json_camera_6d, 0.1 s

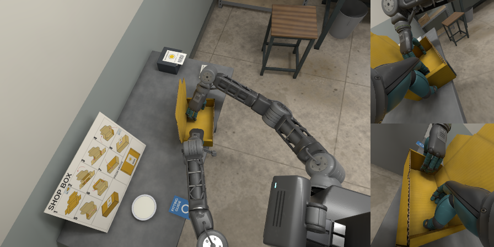R 68 -52 1315, 6 44 90, -60 73 -32, 57, tips 15 11 124, 21 84 125, 4 83 125, -13 83 121. L 65 94 1232, 4 44 90, -9 90 -44, 5, tips 16 -38 122, 19 -58 124, 5 -58 123, -12 -59 121. Base. Camera 1973, -8 -44 -89
{"right": {"position": [0.068, -0.052, 1.315], "rotation": [0.798, 0.519, -0.307, -0.600, 0.734, -0.319], "gripper": 0.057, "thumb": [0.015, 0.011, 0.124], "index": [0.021, 0.084, 0.125], "middle": [0.004, 0.083, 0.125], "ring": [-0.013, 0.083, 0.121]}, "left": {"position": [0.065, 0.094, 1.232], "rotation": [0.995, 0.063, -0.075, -0.089, 0.896, -0.435], "gripper": 0.005, "thumb": [0.016, -0.038, 0.122], "index": [0.019, -0.058, 0.124], "middle": [0.005, -0.058, 0.123], "ring": [-0.012, -0.059, 0.121]}, "base": [0.000, 0.000, 0.000]}

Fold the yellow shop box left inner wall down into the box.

{"right": {"position": [0.072, -0.044, 1.325], "rotation": [0.798, 0.512, -0.316, -0.598, 0.736, -0.316], "gripper": 0.057, "thumb": [0.014, 0.012, 0.125], "index": [0.021, 0.087, 0.126], "middle": [0.005, 0.083, 0.126], "ring": [-0.013, 0.083, 0.121]}, "left": {"position": [0.066, 0.098, 1.234], "rotation": [0.995, 0.059, -0.081, -0.087, 0.910, -0.404], "gripper": 0.010, "thumb": [0.015, -0.035, 0.122], "index": [0.017, -0.061, 0.124], "middle": [0.005, -0.062, 0.123], "ring": [-0.012, -0.063, 0.120]}, "base": [0.000, 0.000, 0.000]}
